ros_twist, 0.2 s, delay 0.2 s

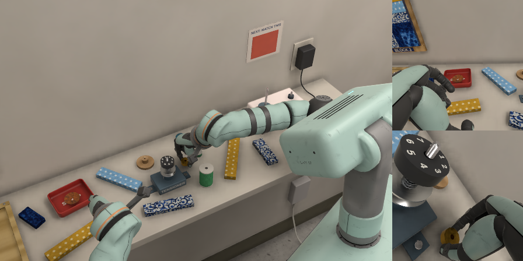R 572 -150 16, 0 0 -100, 100 -8 0, 11, tips 13 22 105, 14 53 105, 5 37 60. L 505 142 133, 13 -56 -82, -98 -22 0, 31, tips 13 -10 91, 13 -69 91, 5 -36 62. Camera -55 514 974, 49 -55 -68, -75 -66 0

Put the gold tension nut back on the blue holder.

right_twist: {linear: {x: 0.002, y: -0.003, z: 0.047}, angular: {x: 0.00, y: 0.00, z: 0.00}}
right_gripper: {position: 0.000}
right_thumb: {thumb_x: 0.000, thumb_y: 0.000, thumb_z: 0.000}
right_index: {index_x: 0.000, index_y: 0.000, index_z: 0.000}
right_middle: {middle_x: 0.000, middle_y: 0.000, middle_z: 0.000}
left_twist: {linear: {x: 0.000, y: 0.000, z: 0.000}, angular: {x: 0.00, y: 0.00, z: 0.00}}
left_gripper: {position: 0.031}
left_thumb: {thumb_x: 0.000, thumb_y: 0.000, thumb_z: 0.000}
left_index: {index_x: 0.000, index_y: 0.000, index_z: 0.000}
left_middle: {middle_x: 0.000, middle_y: 0.000, middle_z: 0.000}
